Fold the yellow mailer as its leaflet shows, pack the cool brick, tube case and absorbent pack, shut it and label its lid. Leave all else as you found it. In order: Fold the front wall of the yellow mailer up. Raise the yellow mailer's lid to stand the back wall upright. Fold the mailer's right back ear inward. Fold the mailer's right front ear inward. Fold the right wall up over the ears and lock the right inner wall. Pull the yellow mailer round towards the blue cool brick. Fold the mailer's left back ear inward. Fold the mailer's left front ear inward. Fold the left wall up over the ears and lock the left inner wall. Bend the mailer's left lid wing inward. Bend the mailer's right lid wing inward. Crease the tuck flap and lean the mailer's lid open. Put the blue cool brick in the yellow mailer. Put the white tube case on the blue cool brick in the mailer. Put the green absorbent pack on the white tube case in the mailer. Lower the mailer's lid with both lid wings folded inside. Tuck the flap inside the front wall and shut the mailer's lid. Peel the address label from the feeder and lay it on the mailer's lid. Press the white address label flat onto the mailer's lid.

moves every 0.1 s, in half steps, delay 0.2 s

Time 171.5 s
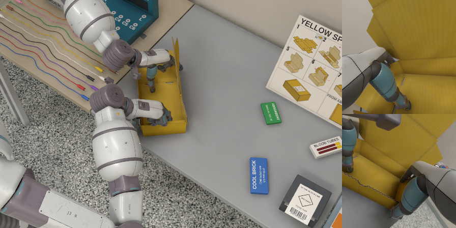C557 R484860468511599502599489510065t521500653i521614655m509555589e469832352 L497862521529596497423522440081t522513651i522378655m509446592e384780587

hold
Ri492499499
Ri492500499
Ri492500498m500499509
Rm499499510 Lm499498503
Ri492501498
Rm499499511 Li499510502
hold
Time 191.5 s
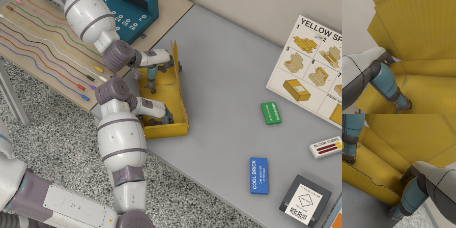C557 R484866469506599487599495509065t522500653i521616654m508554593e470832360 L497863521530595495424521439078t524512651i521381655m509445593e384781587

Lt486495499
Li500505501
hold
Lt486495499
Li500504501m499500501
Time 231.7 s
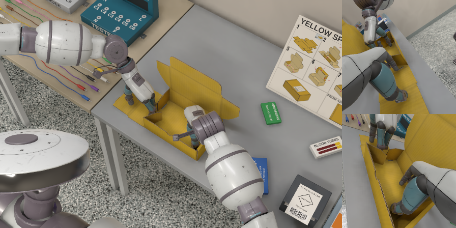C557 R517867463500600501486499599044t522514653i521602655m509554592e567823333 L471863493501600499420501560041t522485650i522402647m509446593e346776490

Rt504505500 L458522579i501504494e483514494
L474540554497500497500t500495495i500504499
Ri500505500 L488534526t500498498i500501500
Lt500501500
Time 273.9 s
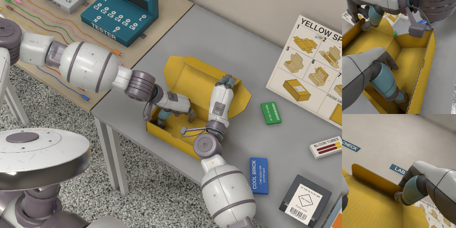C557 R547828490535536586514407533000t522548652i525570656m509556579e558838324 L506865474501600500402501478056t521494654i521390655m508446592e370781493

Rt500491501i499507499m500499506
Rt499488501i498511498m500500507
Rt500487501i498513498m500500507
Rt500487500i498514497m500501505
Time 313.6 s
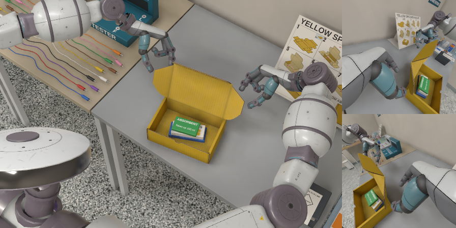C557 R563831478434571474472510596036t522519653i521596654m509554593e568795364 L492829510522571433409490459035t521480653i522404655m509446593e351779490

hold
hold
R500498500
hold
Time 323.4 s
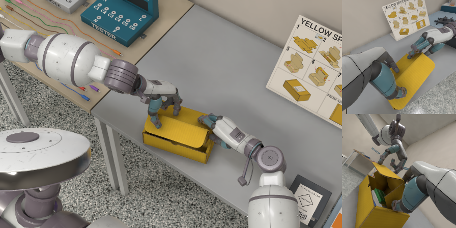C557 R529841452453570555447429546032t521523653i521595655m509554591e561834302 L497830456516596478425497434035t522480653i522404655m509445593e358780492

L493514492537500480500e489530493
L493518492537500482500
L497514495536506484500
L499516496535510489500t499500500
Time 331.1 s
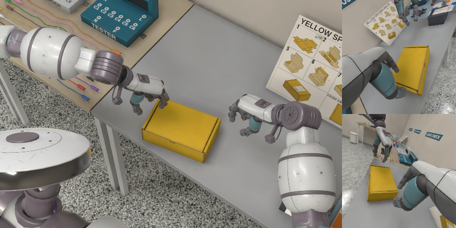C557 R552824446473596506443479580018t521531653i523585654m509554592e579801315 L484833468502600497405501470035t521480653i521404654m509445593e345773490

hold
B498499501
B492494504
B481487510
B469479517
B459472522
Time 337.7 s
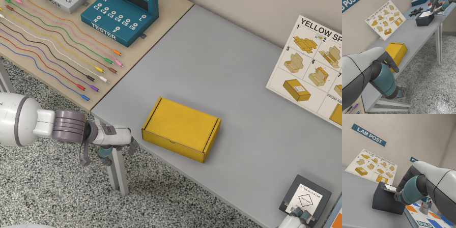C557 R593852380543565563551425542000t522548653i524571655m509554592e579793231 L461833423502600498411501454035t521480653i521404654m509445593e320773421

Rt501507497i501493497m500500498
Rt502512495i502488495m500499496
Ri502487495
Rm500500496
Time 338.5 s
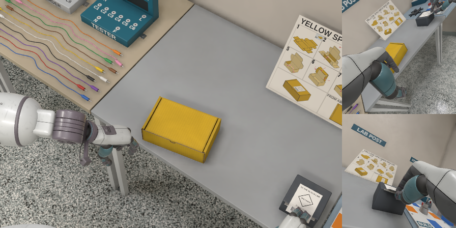C557 R594852381543564563551425542000t522551652i525569654m509554585e579793231 L461833423502600498411501454035t521480653i521404654m509445593e320773421

R508466512 Lt500493500i500506500
R513440517m500501497 Lt500490500i501509500
R512420519 Lt500489500i501511501
R503410525 Lt500489500i501511501
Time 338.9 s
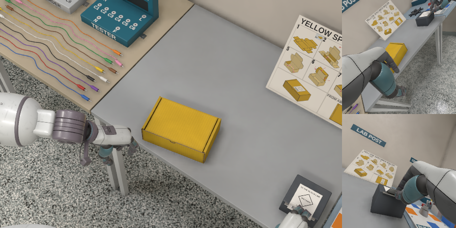C557 R595846383543565563551425542000t522552652i525568654m509554581e580791231 L461833423502600498411501454026t521474653i522409654m509445593e321773421

R488408536m500501498e509482514 Lt500490500i501511500
R461424555500496500500 Lt500491500i501507500
R428454574500494500500 Lt500497500i501506500
R402484589500494502500 Lt500501500i500502500
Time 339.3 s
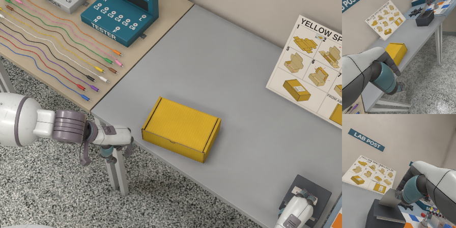C557 R592828390542564564550425543000t522552652i525567654m509556579e581788234 L461833423502600498411501454007t521461653i523422655m509445593e321773421

R393494595500494500500e495590597 Lt500495498i501507498m500500499
R393494593502492500500e489584604 L508500518500504498500t500498500i500501500m500501500
R393494593502492500500e484578609 L523500546503510497500t500498500
R393498593500492500500e477576614 L538500578503518495500
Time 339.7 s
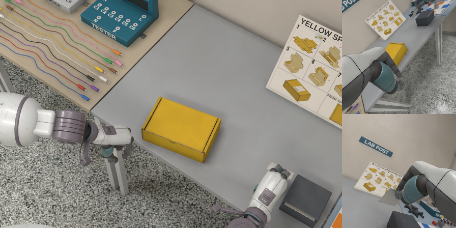C557 R572826408539565566548425545000t522552652i525567654m509556578e580805252 L462833424502600498411501455001t522458653i524428654m509446593e321773421

R393494595500492500500e472568619 L551498604504524493500
R393496593500492500500e465562619 L558502617504526491500m500499500
R393496593500492500500e459556620 L559502622504526491500
R393496593502494500500e453548621 L559500622505526489500
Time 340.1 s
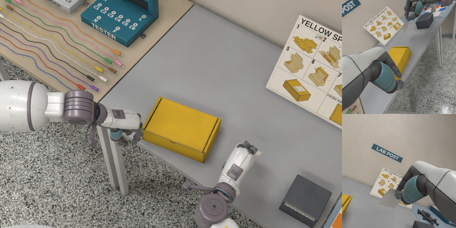C557 R550825427535565567546425548000t521552652i525567654m509556578e574819276 L471833443506600499405505469002t522458653i524425655m509446593e328773424

R392502591502494500500e447544619 L559500622505528489500
R392508589500494500500e439542616 L557502619505526489500
R393516585e434540610 L556502617505526489500
R403514575e436530596 L549500603504522491500
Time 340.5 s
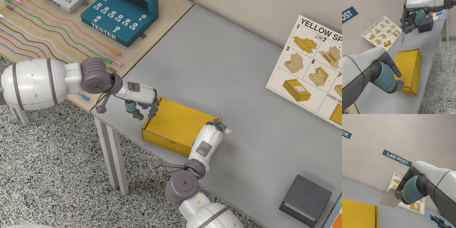C557 R527825445533565569544425549000t521552652i525567654m509556578e564829300 L483833468512599500402512487003t521458653i524425655m509445593e343776429

R421518558e445524574 L539502581502518492500
R451508538e463514545 L526500551503510495500
R476506515 L512500521503504497500
hold
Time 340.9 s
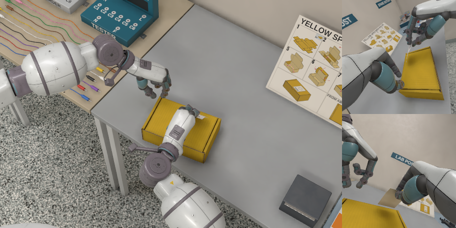C557 R511828458532565569544425550000t521552652i525567654m509556578e552834316 L491833485517599499401517500003t521458653i524425655m509445593e358782431

hold
hold
R499512506 L523506491501500488500
R496526507 L548508480500500473500
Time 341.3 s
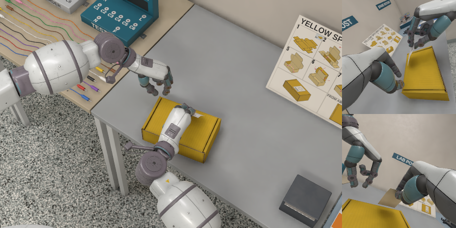C557 R510828458532565569544425550000t521552652i525567654m509556578e552834316 L492833485518598500402518500003t521458653i524425655m509445593e359782431

R492538500504498499500t503509497 L564512471500500465500
R492538490509498496500e496520481 L566510470500500463500
R492544480512500494500e495522474 L567512466500500461500
R493544478512500494500 L567518466500500463500
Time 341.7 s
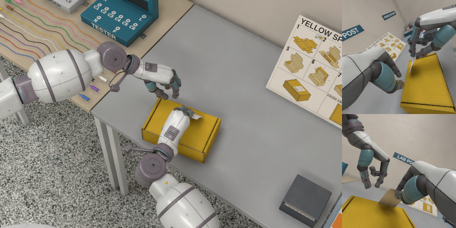C557 R509834458532563571542423548000t522552652i525567654m509556578e550837314 L503834480537593500407537501003t521458653i524425655m509445593e360793429

R492546482513500495500 L559530472501500469500
R493544486513500495500 L548546478500498480500
R494532490509500496500 L532552487501498488500e522552482
L516548493e515534487
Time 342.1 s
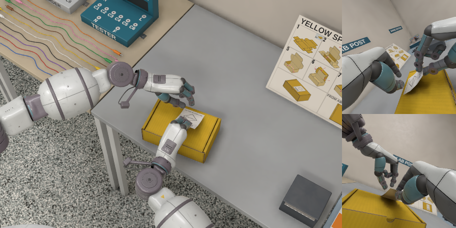C557 R508843454534555576540418541000t522552652i525567654m509556578e548843309 L516840475555583500417555501003t521458653i524425655m509445593e364808425

L505544497e511528488
L500538498e508524490
L500532500e506518493
Lt498508503e505512497
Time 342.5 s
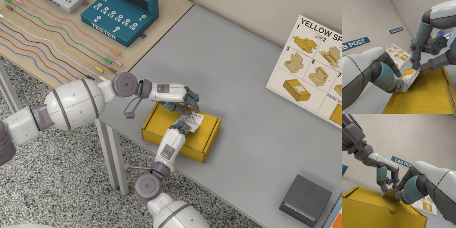C557 R507844454535553577539417540000t522552652i525567654m509556578e548844308 L518847474557582500418557500000t523451651i524425655m509445593e366814422

Lt498513504
Lt497516505
Lt496519505
Rt502505498i501495498 Lt496521505
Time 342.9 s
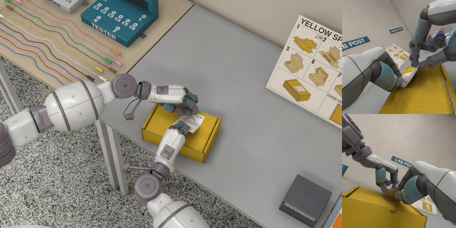C557 R507844454535553577539417540000t522552652i525567654m509556578e548844308 L518847474557582500418557500000t524447650i524425655m509445593e366814422

Rt499500500i500500501 Lt496523505
Rt500499500i500501500 Lt496524505
Lt495526505
Rt500499499i500501499 Lt495527505
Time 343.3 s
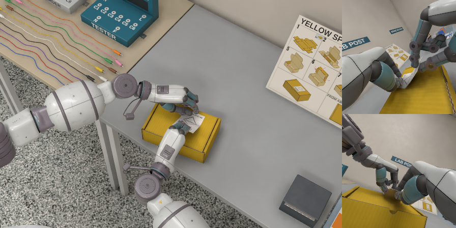C557 R507844454535553577539417540000t522550652i525568654m509556578e548844308 L518847474558582500418558500000t523449651i524425655m509445593e367814422

Rt500499500i500502500 Lt495529505
Rt500495499i499506500m500500501 Lt495530505
Rt500488500i499510501m500500502 Lt495531505
Rt500483500i498513501m500499509 Lt495532504
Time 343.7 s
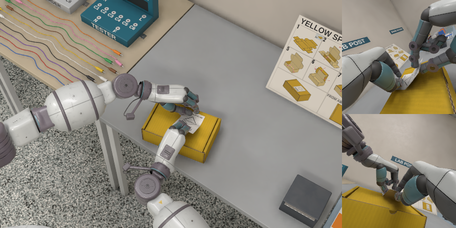C557 R507844453535553577539417540000t522547652i525570654m509556579e548844308 L518847473558582500418558500000t522451652i524425655m509445593e367814422

Rt500483500i498511501m500499506 Lt495533504
Rt501487500i499506500m500499509 Lt495533504
Rt501492500m499500507 Lt495534504
R500500502496496501500 Lt495535504
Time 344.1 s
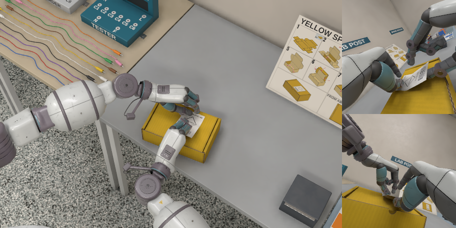C557 R508844454535553577539417539021t520528652i523584655m509554587e548844308 L519846473558582500418558500000t522453652i524425655m509445593e367814422

R499500504487492501500t502499500 Lt495536503
R501498504484486500500t502501500m500500501e530468496 Lt495536503
R499498504482484500500t502503500 Lt495537503
R503498505480484500500t501505501 L495530503t495537503
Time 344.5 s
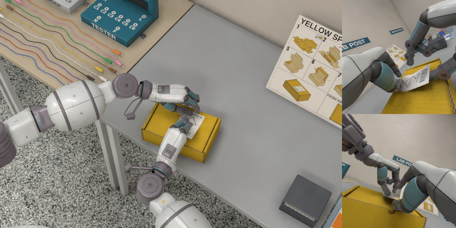C557 R508844454533557576537419545024t521525653i523584654m508554592e549843308 L519846473558581500419558500000t522454652i524425655m509445593e367814422

R503500505480484500500t500505501 Lt495538503
R505498507480484498500t499504500
R503500507480482496500t499503500 Lt495539503
R502500509478482497500 Lt495540503
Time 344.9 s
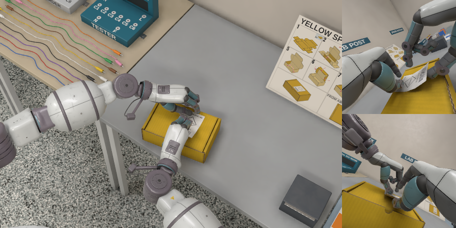C557 R508844454525567570530426560019t522530653i523584654m508554592e557834307 L519846473558581500419558500000t521455652i524425655m509445593e367814422

R504502511475480501500e539442507
R503500513472478504500
R505500515470476508500 Lt496539502
R502498511470478508500
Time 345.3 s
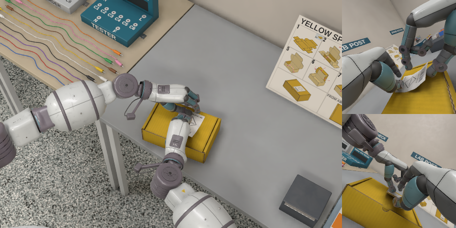C557 R507844454518575563521434572017t522532653i523584654m508554592e562827308 L519845473558581500419558500001t521456653i524425655m509445593e367814422

R500496502474480506500
R495498493478482505500 Lt497537502
R491500486485484503500
R492500488491488502500e515470495 Lt497536502
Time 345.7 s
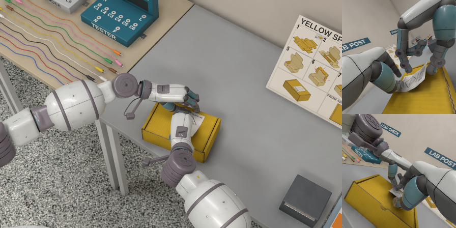C557 R507843453506587549511451586017t522532653i523584654m508554592e569812310 L519845473558581500419558500002t521458653i524425655m509445593e367814422

hold
hold
Lt497535503
hold
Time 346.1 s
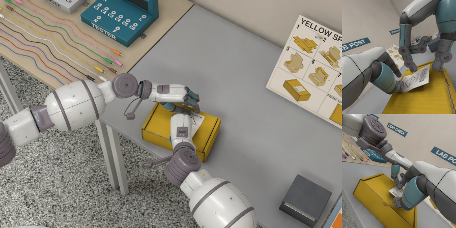C557 R505843451503589546506454589017t522532653i523584654m508554592e571808309 L519845473558581501419558500002t521458652i524425655m509445593e367814422

hold
Lt498534504
hold
R502508509
R502508509498500500500 Lt498534503
Lt498534502
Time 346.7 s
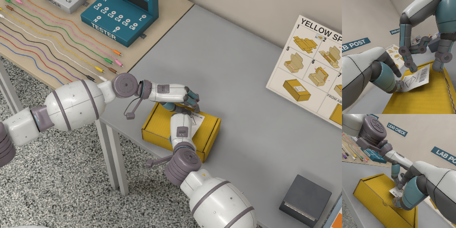C557 R505843451503589546506454589017t522532653i523584654m508554592e571808310 L519845473558581501419558500002t521457653i524425655m509445593e367814422

Lt498533502
hold
hold
R518486482513518499500
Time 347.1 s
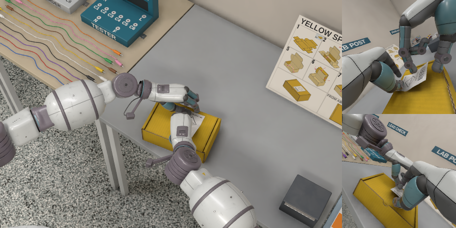C557 R505843452503589545506455589017t522532653i523584654m508554592e571808310 L518846474558582501418558500001t522457653i524425655m509445593e367814422

R541472464526536495500
R578478472530542494500e494550452 Lt497533503
R609494500528538492500e494536464
R613514519522532493500e494528474
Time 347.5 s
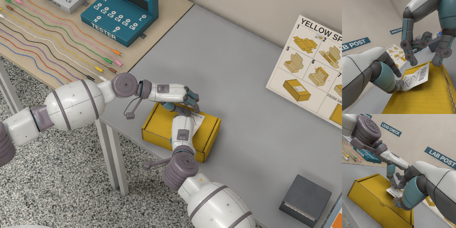C557 R511839447511584553518445582017t522532653i523584654m508554592e570815303 L518846474558582501418558500001t522457652i524425655m509445593e367814422

R590530520516524493500e489528483
R554540516510514494500 Lt498532504
R523548509 Lt498532504
R503554505 Lt497531504
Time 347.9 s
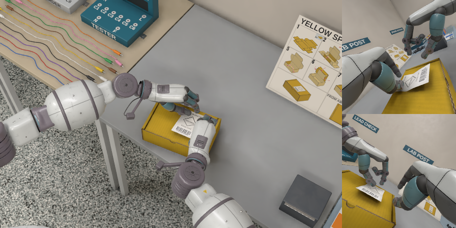C557 R531841450526575561531434568017t522532653i523584654m508554592e569820299 L519846474558582501418558500001t522457652i524425655m509445593e367814422

R503548505
R503540503
Rt499490502 Lt498532503
Rt499485503
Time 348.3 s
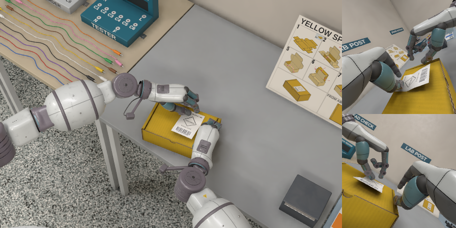C557 R531847450527574562530432567007t522542651i523584654m508554592e567824298 L518845473558581501419558500001t521457653i524425655m509445593e367814422

Rt498482504 Lt499532503
Rt498479504
Rt498477504 Lt500532502
Rt498475504
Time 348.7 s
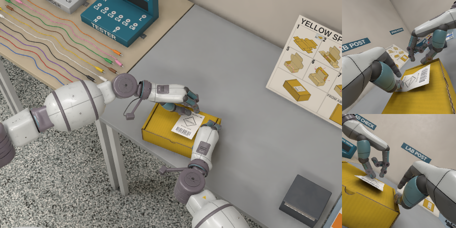C557 R531848450527574562530432567006t522543650i523584654m508554592e567824298 L518845473558581501419558500001t521457653i524425655m509445593e367814422

Rt498473504 L501522504
R507526508t498471504 L499502504
Rt498469504 L494498490
Rt497468504 L480508469t500524503
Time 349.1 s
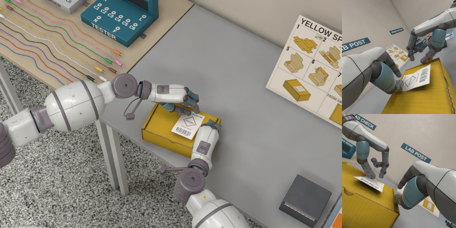C557 R531847450527574562530432567007t522542651i523584654m508554592e567824298 L519845473558582501418558500004t521460652i524425655m509445593e367813423

Rt497467504 L471518446498502502500t500516502
Rt497466503 L469518436498502502500t502511502
Rt498465503 L472516434t504509502
Rt498464502 L475512437t505506501
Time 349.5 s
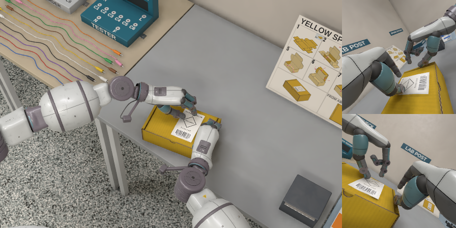C557 R531847451527573562530432567010t522539652i523584654m508554592e567824298 L514843466558582501418558501015t517471655i524425655m509445593e357812422

Rt498462502 L473510457t506503501
Rt498461502 L468508487t506500500
Rt498460501 L478508524t504497500
Rt497459501 L505508552t501494499
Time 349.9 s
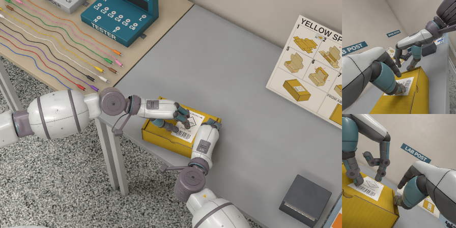C557 R531847451527573562530432567011t522538652i523584654m508554592e567824298 L508843455557582501418557501016t522472656i524425655m509445593e348811421

Rt497459501 L529508572t499493499
Rt498458501 L540506577t498491498
Rt498457500 L540506577t497492499
Rt497457500 L537506574t498495499
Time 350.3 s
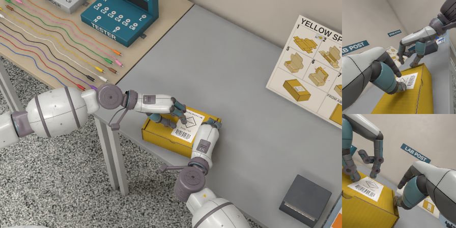C557 R531846451527573562530432567013t522536652i523584654m508554592e567824298 L509844465557582499418557501009t524465655i524425655m509445593e356815421

Rt497456499 L544508549t499497499
L564508508
L556508467
Rt498458500 L519506443
